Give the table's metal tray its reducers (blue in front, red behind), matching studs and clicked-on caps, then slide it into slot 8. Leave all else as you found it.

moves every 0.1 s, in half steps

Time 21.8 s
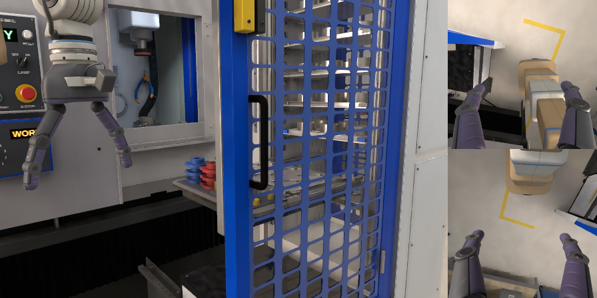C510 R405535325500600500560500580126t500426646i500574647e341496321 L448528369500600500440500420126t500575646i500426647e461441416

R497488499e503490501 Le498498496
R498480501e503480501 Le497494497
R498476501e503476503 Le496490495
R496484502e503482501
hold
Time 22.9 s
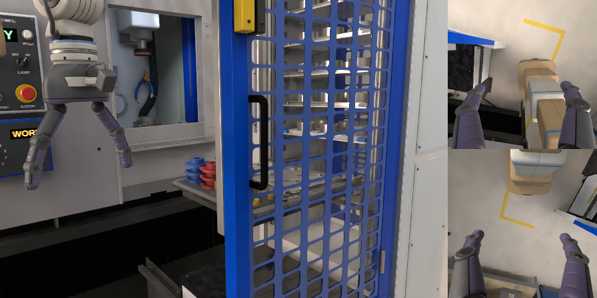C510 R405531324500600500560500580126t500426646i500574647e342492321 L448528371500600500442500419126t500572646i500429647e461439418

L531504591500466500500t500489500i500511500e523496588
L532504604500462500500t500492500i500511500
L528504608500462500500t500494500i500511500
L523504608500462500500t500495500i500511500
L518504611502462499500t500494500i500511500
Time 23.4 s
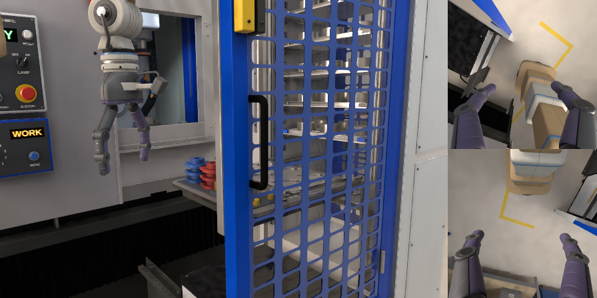C510 R406531325500600500560500580126t500426646i500574647e342492321 L457530396500600499470499405092t500557646i500448647e465439444

L511504610502462499500t500493500i500511500
L503506611502462499500t500492500i500511500
L498506611501462502500t500492500i500505500
L490506612501460502500t500492500i500505500
L482504609500462500500t500492500
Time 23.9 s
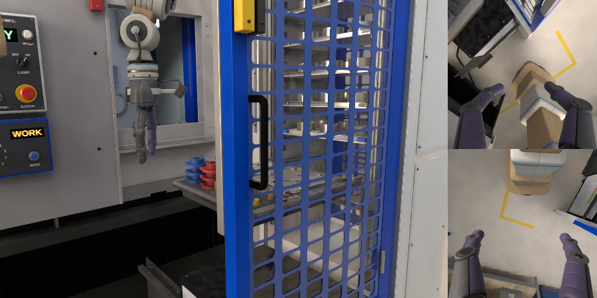C510 R405531325500600500560500580126t500426646i500574647e341492321 L459532422500600500500500400070t500546646i500460647e459438472

L474506611502462499500t500493500
L466506608502462499500t500494499i500515497
L459508602500462500500t500498500i500501500
L450508602500460500500
L443508597500462500500
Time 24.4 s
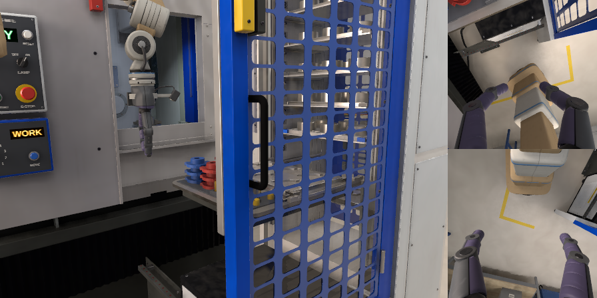C510 R405531325500600500560500580126t500426646i500574647e341492321 L450534453500600500538500407055t500538646i500466647e442432495

L434508592500462500500i500497500
L428508584500462500500e425466552
L421506578500462500500e422468545
L415508570500462500500
L409508566500462500500
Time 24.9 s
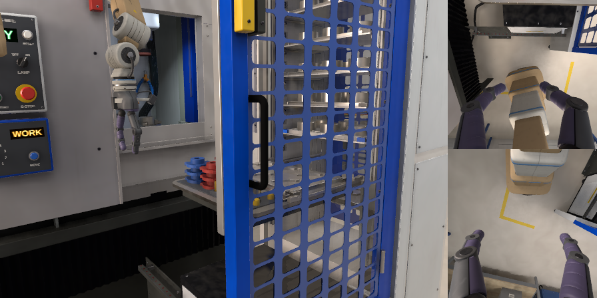C510 R405531325500600500560500580126t500426646i500574647e342492321 L432537474500600500567500425058t500538646i500463647e423423508

L416508552500466500500
L431506536499474498500e450482516
L456502518499484498500
hold
hold
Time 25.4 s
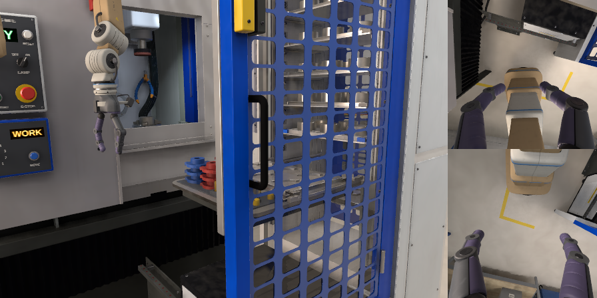C510 R405531325500600500560500580126t500426646i500574647e342492321 L418539483501600500580500440058t500538646i500463647e413420511

hold
hold
hold
L493496499
hold
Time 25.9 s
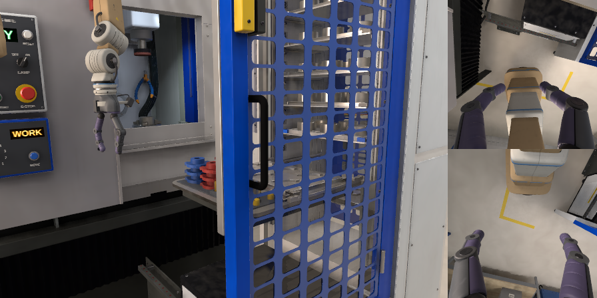C510 R405531325500600500560500580126t500426646i500574647e342492321 L418539482500600500580500440058t500538646i500463647e413420511

hold
hold
B500502499
B501508496
B501516492
B502525488
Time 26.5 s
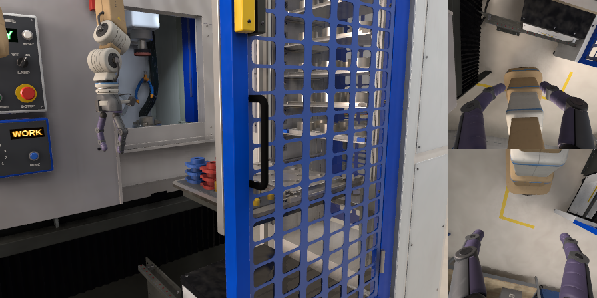C510 R406531326500600500561500579126t500426646i500574647e343492324 L420538483501600500579500439058t500538646i500463647e417420513

B503534484
B504542480
B505548477
B506554474
B506559472
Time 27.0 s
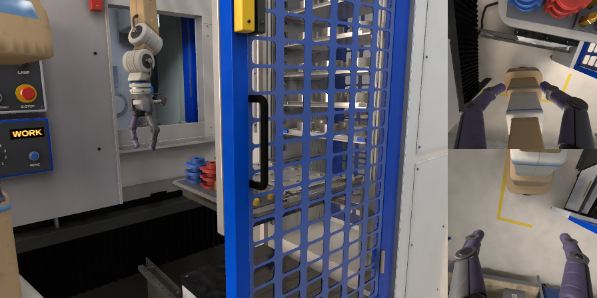C510 R417531338500600500566500575126t500426646i500574647e354492340 L443539494501600500574500433058t500538646i500463647e441420523

B506560471
L497496499 B507563470
B507564470
B507563470
B506560471
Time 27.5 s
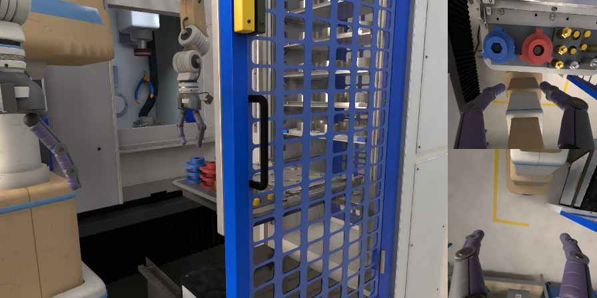C510 R434531354500600500574500567126t500426646i500574647e371492362 L476539506500600500567500426058t500538646i500463647e477420535

B506557473
L493496498500500500500 B505552475
B504544479
B503537482
B503531486
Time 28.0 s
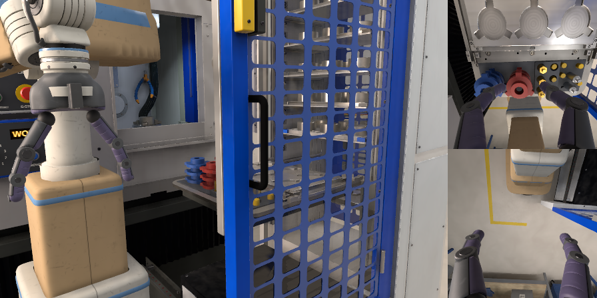C510 R448531365500600500579500561126t500426646i500574647e385493378 L503539513500600500561500420058t500538646i500463647e506419542

B502521490
B501512494
hold
hold
hold
